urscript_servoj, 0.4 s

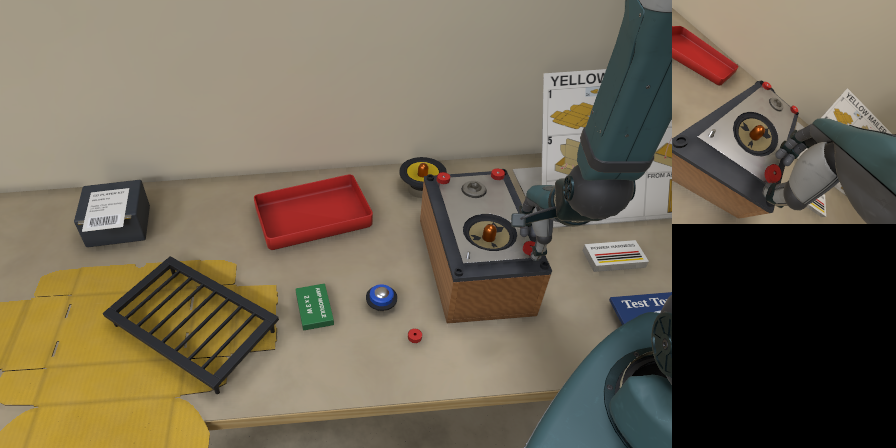R joints 51 35 140 -32 0, 327 -304 157, 0 0 -100, 63 -77 0, 36, tips 15 21 124, 24 73 125, 7 73 125. Torso joints 795. Base. Camera 110 386 839, 49 -53 -69, -75 -66 -3
servoj([0.8860, 0.6053, 2.4511, -0.5575, 0.0007])
rq_move(158)
set_thumb([0.015, 0.021, 0.124])
set_index([0.024, 0.073, 0.125])
set_middle([0.007, 0.073, 0.125])
set_torso([0.795])
set_base([0.000, 0.000, 0.0000])

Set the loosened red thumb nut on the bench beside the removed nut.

servoj([0.8859, 0.6477, 2.4406, -0.5909, 0.0018])
rq_move(218)
set_thumb([0.015, 0.033, 0.124])
set_index([0.024, 0.060, 0.125])
set_middle([0.007, 0.060, 0.125])
set_base([0.000, 0.000, -0.0004])
